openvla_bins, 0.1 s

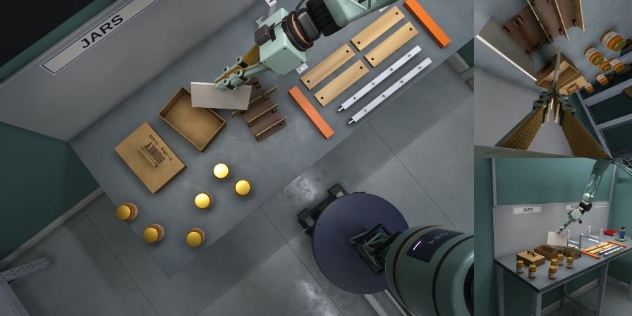R -35 -208 926, -70 32 64, 0 90 -45, 5. Camera 1104, 0 -10 -99

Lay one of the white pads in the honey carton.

121 132 128 119 129 140 0
